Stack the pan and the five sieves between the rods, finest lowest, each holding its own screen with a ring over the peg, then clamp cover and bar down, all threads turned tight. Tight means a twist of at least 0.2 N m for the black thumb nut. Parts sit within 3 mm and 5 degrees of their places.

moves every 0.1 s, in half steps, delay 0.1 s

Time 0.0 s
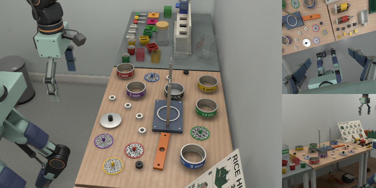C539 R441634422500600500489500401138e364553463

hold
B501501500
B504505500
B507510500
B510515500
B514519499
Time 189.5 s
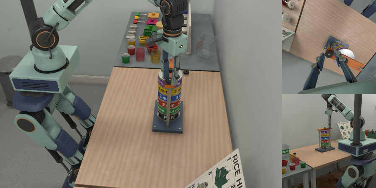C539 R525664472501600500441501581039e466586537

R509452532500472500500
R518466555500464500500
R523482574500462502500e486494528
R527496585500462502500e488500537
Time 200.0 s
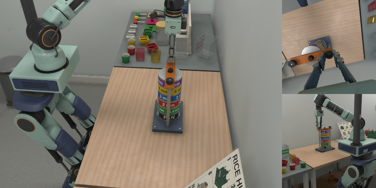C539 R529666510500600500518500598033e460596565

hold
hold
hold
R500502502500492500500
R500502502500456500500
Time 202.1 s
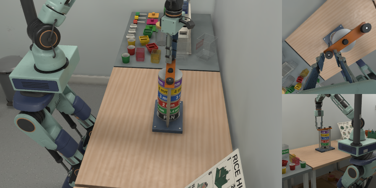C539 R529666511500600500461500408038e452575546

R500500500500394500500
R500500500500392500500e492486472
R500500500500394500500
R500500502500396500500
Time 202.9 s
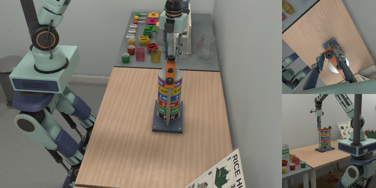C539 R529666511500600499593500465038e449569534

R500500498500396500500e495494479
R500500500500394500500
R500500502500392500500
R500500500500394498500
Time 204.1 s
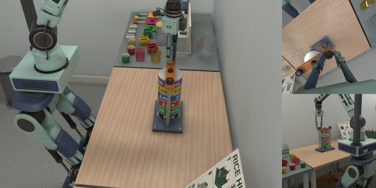C539 R529666511500600500542500591032e447566525

hold
hold
R500500500500508500500
R500500500500548500500
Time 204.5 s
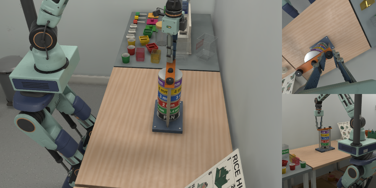C539 R529666511500600500542500591028e447567525

R500500500500588500500
R500500500500604500500
R500500500500608500500e504506527
R500500500500612500500
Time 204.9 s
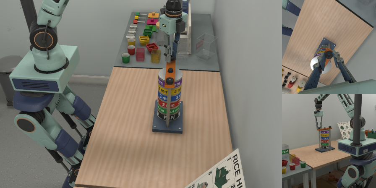C539 R529666511500600500583500555028e448567527

R500500500500610500500
R500500500500612500500e504508529
R500500500500612500500
R500500500500610500500
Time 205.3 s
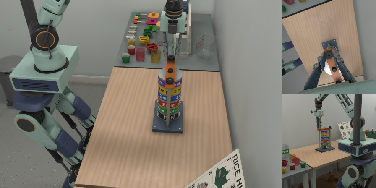C539 R529666511500600500597500475028e449569533

R500500500500608500500e506510529
R500500500500610500500
R500500500500610500500
R500500500500610500500e507518531
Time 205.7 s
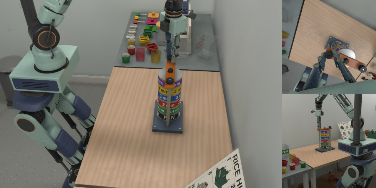C539 R529666511500600500546500411028e450571539

R500498500500610500500
R500498500500610500500
R500498500500610500500e511520532
R500498500500612500500
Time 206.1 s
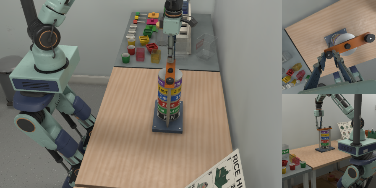C539 R529666511501600500465500406028e451574546

R500498500500608500500
R500498500500610500500e514528530
R500498500500610500500
R500498500500608500500
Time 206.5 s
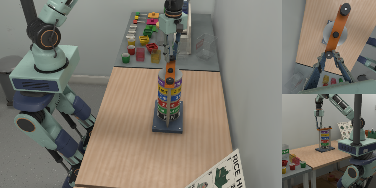C539 R529666511501600500407500464028e453580553

R500498500500610500500e514532528
R500498500500612502500
R500498500500602502500
R500498500500564500500
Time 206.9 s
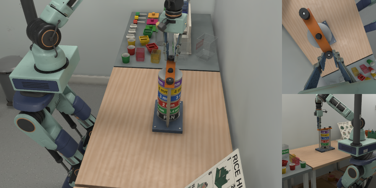C539 R529666511500600500410501544028e456586559

R500498500500522500500
hold
hold
R500498500500546500500e508518511
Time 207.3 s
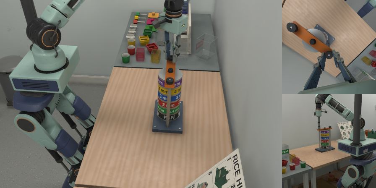C539 R529666511501600500427501568028e457588560

R500498500500592500500
R500498500500610500500
R500498500500610500500e516534517
R500498500500608500500
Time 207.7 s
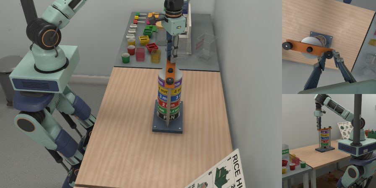C539 R529667511501600500473501596028e459593564

R500498500500602500500e514532512
R500498500502564500500
R500496500500522500500
hold
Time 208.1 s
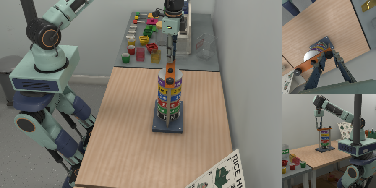C539 R529667511500600500540500592028e461599567

hold
R500496500500500500511
hold
hold
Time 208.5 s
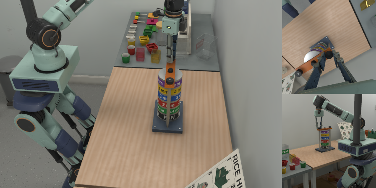C539 R529666511500600499542500591031e461600567

hold
R500502500500492500500
R500502500500456500500
R500500500500418500500e491478491
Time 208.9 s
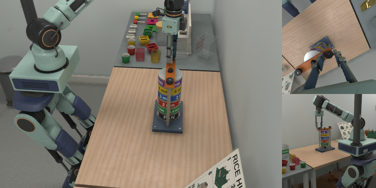C539 R529666511500600499535500594039e461599566

R500500500500400500500
R500500500500396500500
R498500500500398500500e488472484
R498500500500398500500
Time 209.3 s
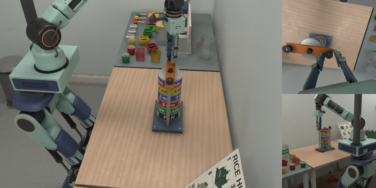C539 R529666511500600500462500592039e459593563

R500500500500398500500
R500498500500396500500e489470480
R500500500500396500500
R500502502500398500500
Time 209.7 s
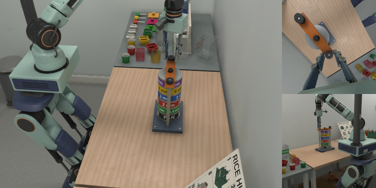C539 R529666511500600500408500539039e456587559

R500500500500398500500e490474476
R500498500500396500500
R500500500500396500500e490476474
R500500498500398498500
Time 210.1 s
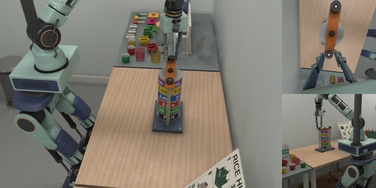C539 R529666511500600499407500462039e454580553

R500500500500398500500
R500498500500398500500e492482472
R502498500500396500500
R500500500500396500500
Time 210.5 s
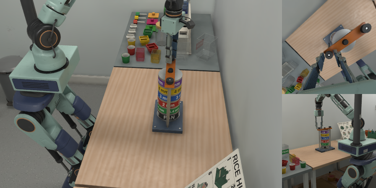C539 R529666511500600500461500408039e452575547

R500500500500398500500e494484473
R498500500500398500500
R500500500500396500500
R500500500500398500500
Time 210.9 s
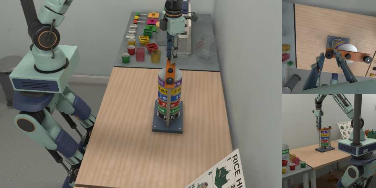C539 R529666511500600500538499407039e450572541

R500500500500396500500e495490477
R500500500500396500500
R500500500500398500500
R500498500500398500500
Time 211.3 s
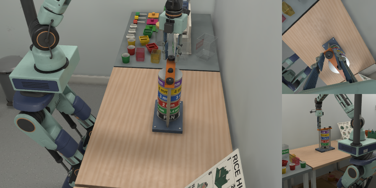C539 R529666511500600500592500462039e449569535

R500500500500398500500e497494481
R500500500500398500500
R500500500500396500500
R500500500500400500500
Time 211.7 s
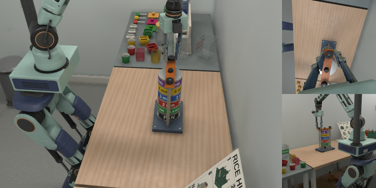C539 R529666511500600500592500539039e448568530

R500500500500400500500
R500500500500404500500e498496484
R500498500500440500500
R500500502500480500500
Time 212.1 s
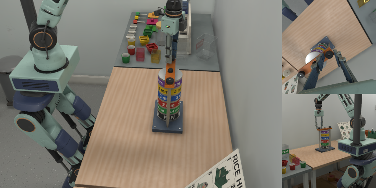C539 R529666511500600499545500590039e447566525

hold
R500500498500502500461
hold
hold
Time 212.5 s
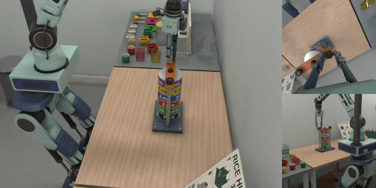C539 R529666511501600499542500591033e447566525

hold
hold
hold
R498500500500506500500
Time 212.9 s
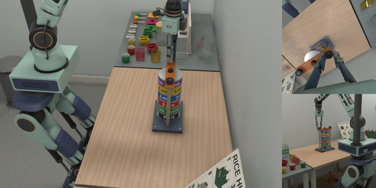C539 R529666511500600499542500591028e447566525

R498500500500544500500
R500500500500584500500
R500500500500602500500e505506523
R500500500500606500500
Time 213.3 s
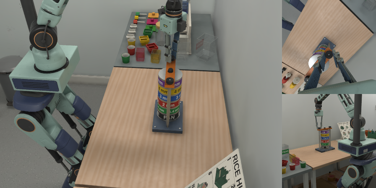C539 R529666511500600499575500566028e447567526

R500500500500608500500
R500500500500606500500e504508527
R500500502500604500500
R500500502500604500500
